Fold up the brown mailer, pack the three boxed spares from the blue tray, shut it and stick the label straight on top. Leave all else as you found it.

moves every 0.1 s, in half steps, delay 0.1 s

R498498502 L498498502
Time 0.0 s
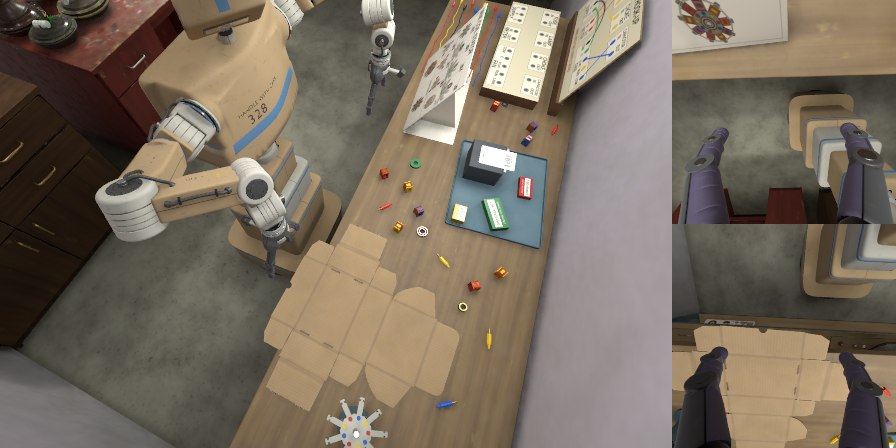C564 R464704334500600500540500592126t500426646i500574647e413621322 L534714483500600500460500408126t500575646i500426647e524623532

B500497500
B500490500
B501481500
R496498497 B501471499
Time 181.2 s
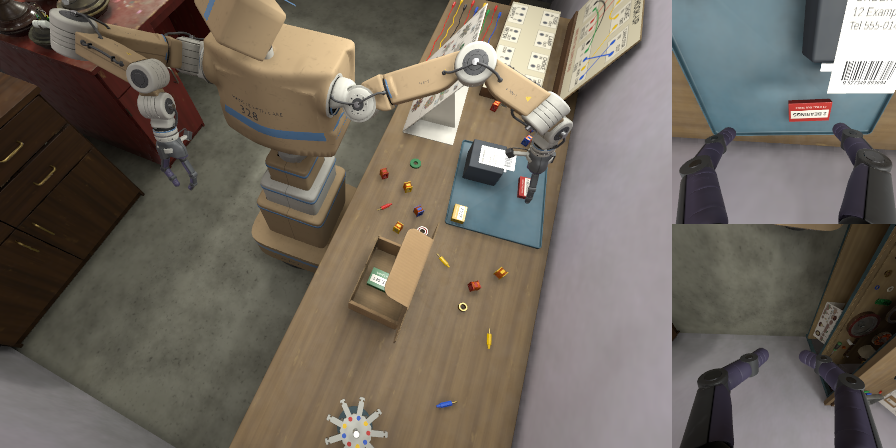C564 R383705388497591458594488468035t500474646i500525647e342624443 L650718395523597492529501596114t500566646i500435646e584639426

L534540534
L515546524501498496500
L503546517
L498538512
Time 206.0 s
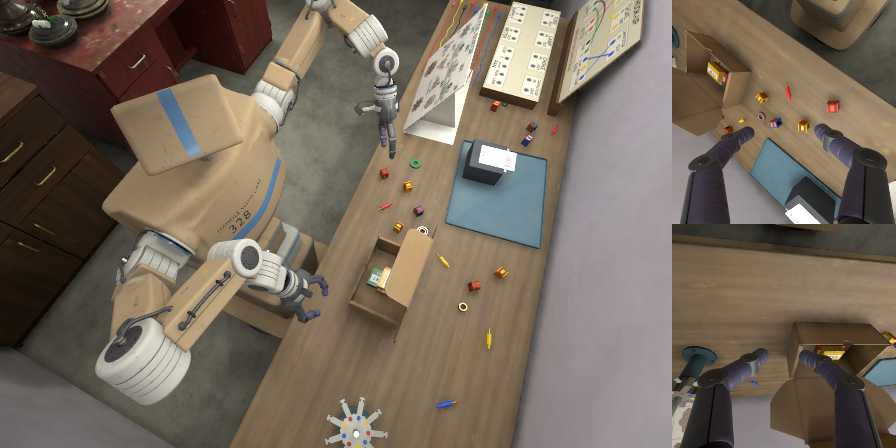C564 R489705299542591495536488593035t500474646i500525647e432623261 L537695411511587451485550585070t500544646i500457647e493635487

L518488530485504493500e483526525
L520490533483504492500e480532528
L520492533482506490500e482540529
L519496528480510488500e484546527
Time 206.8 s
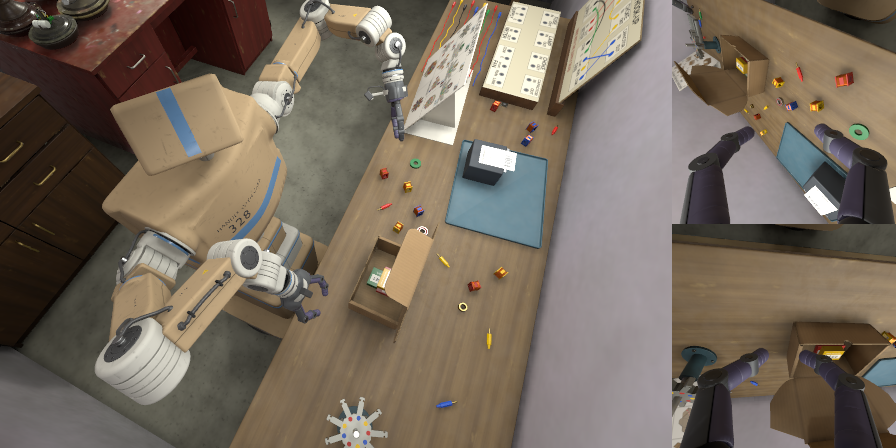C564 R489705299542591495536488593035t500474646i500525647e432623260 L546693421515567427504573568070t500544646i500457647e486652499

L513514476472528478500e523566497
L510512461472530476500e533568487
L507510446475534472500e543560478
L506510432478536469500e550554466
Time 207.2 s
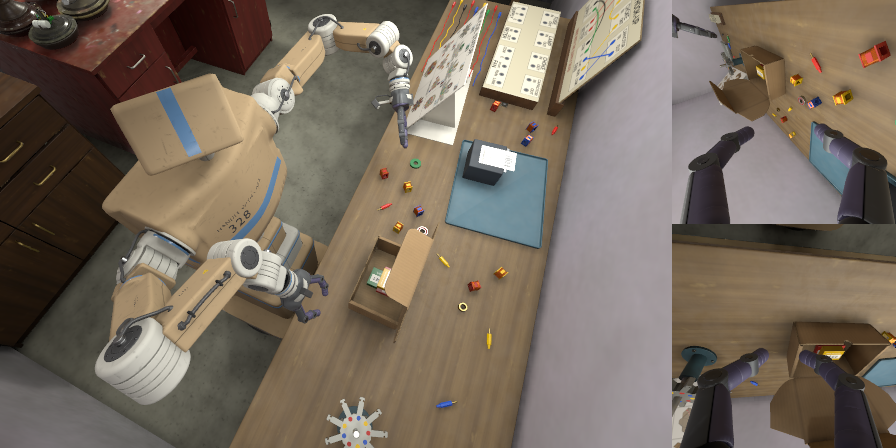C564 R489705299542591495536488593035t500474646i500525647e432623260 L550696415507549413528582549070t500544646i500457647e490665498

L506500422481538463500e560532459
L501498416485540462500e564524448
L499492416488542459500e565504442
L495490417491540457500e561492443
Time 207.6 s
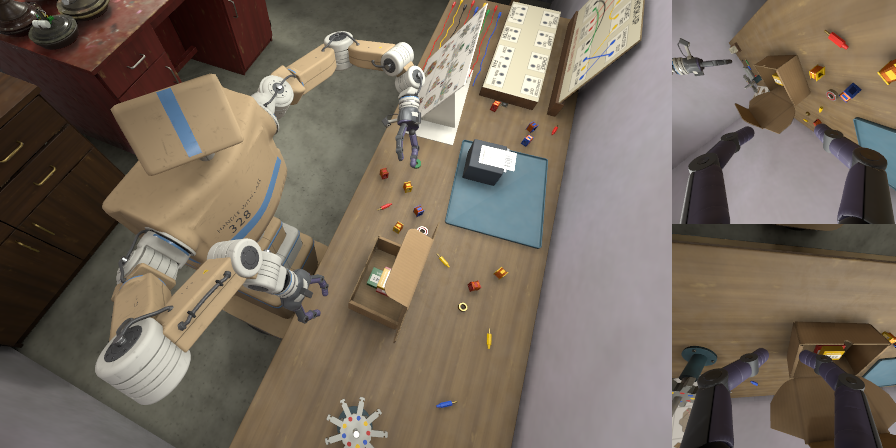C564 R489705299542591495536488592035t500474646i500525647e432623260 L551696399492538408560576526070t500544646i500457647e501673490

L495486425495538456500e555476442
L494484431499536455500e551466441
L498480440502534453500e543454442
L500480451504532454500e536450444
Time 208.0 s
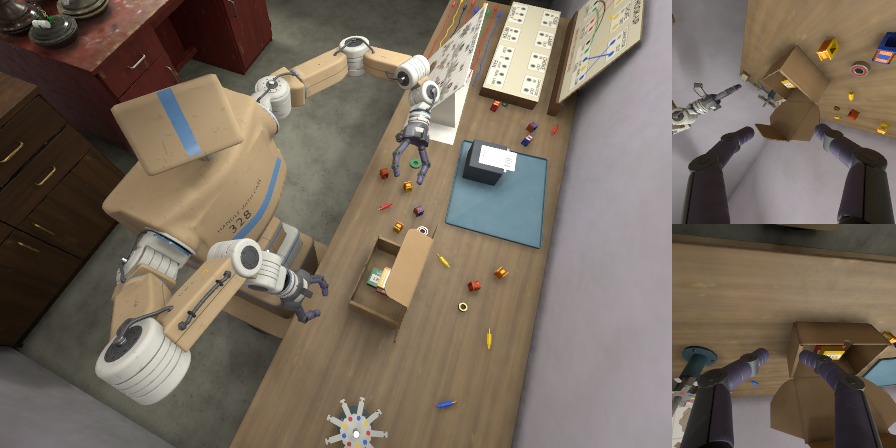C564 R489705299542591495536488592035t500474646i500525647e432623261 L550694384479539410584554504070t500544646i500457647e513669479

L504480462505530454500e529442449
L506478471507526458500e522442454
L508476479508522461500e515444458
L509478488507518465500e506448462
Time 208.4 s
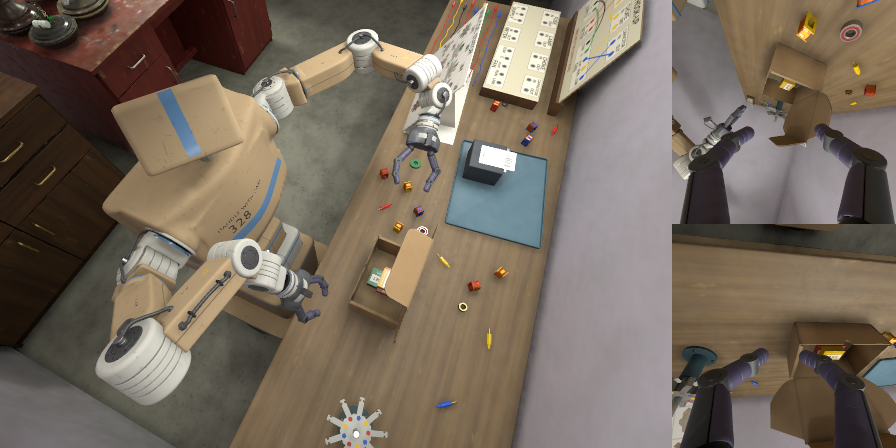C564 R489705299542591495536488592035t500474646i500525647e432623261 L552691377474549417596526486070t500544646i500457647e518658469

L510478492509514467500e502452470
L511480496508512473500e501458474
L508482500506508479500
L506484501503506484500
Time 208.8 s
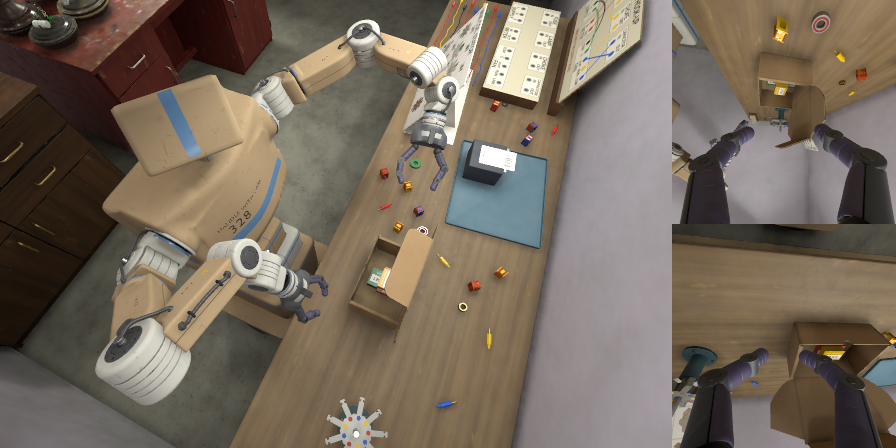C564 R489705299542591495536488593035t500474646i500525647e432623261 L554687376478559422597506477070t500544646i500457647e519648463

L502490500502504488500
hold
hold
hold
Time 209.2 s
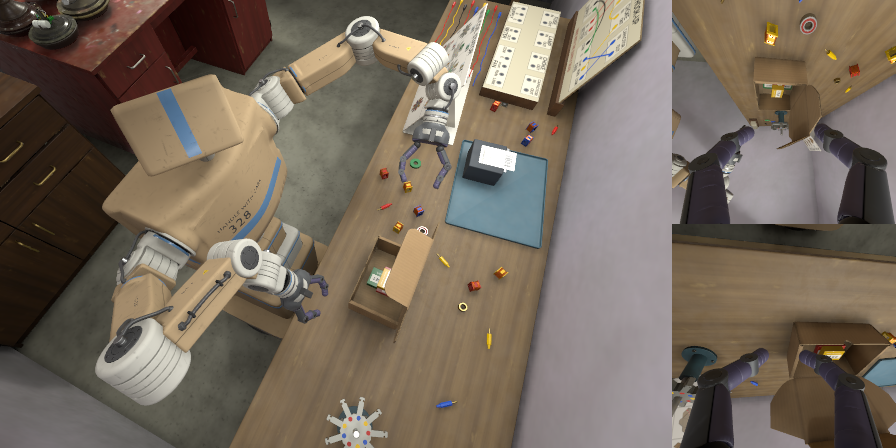C564 R489705299542591495536488592035t500474646i500525647e432623261 L555686376480561424597500475070t500544646i500457647e518645462

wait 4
R514500493504498501500t500492500i500508500 L512506490t500495500i500505500
R536500483510498500500 L531516478
R561504470518496502500 L559528461t500495500i500505500
R580506461522494503500 L576536450t500495500i500505500
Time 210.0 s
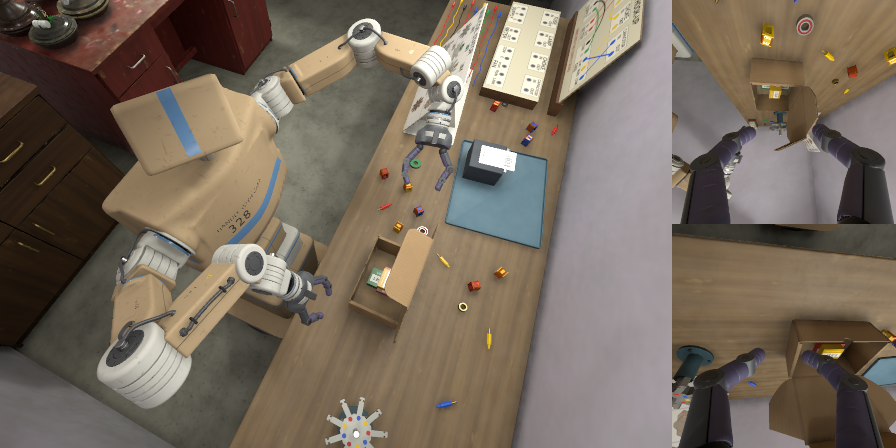C564 R492706298542591498535486592046t500468646i500531647e432626258 L559688374480561424597500474064t500540646i500460647e520646458

R591506458524492501500 L569542445500500500500t500495500i500505500
R591504456525490499500e521540488 L548542449496500499500t500497500i500505500
R575498456518480492500 L519534457494500501500t500490498i500515497
R560490455510468482500 L498526469492500500500t500495499i500507499
